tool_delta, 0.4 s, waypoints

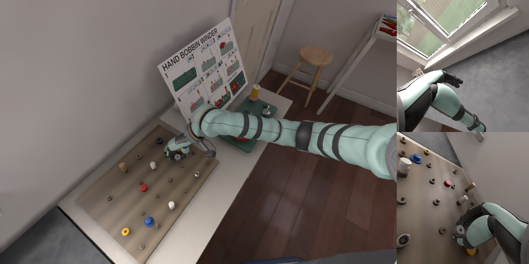R -51 582 336, 0 100 0, -100 0 -2, 14, tips 13 27 103, 20 54 105, 5 55 104. L -112 294 -304, 0 100 0, 100 0 8, 81, tips 13 10 103, 18 -89 104, 3 -90 105. Base. Camera 612, 2 79 61, 100 -3 0

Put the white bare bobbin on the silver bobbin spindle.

R461436473500500513486t500502499i500499500m500499500 L500500500500500500500
